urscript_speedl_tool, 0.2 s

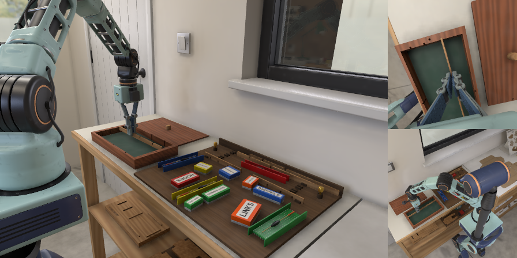R -241 382 1049, 0 100 0, 74 0 67, 3. Base. Camera 433, 0 34 94, 100 -1 0

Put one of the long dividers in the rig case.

speedl(in_tool([0.000, -0.001, 0.024, 0.00, 0.00, 0.00]), a=5)
rq_move(255)
set_base([0.000, 0.000, 0.00])
